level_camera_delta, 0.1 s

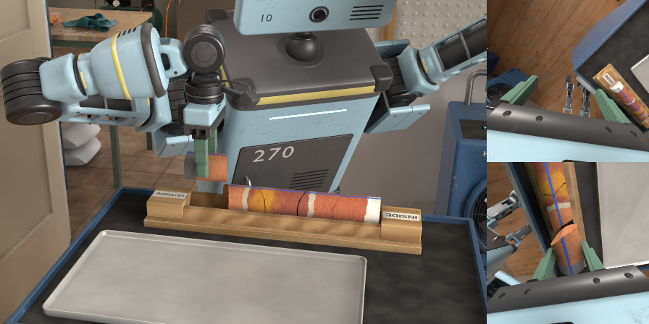R -64 499 1130, 0 100 1, -20 1 -98, 49. L 464 367 1100, 0 100 1, -95 0 -32, 110. Base. Camera 614, 0 40 92, 100 0 0

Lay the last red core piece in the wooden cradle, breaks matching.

R500499502500500500490 L500500500
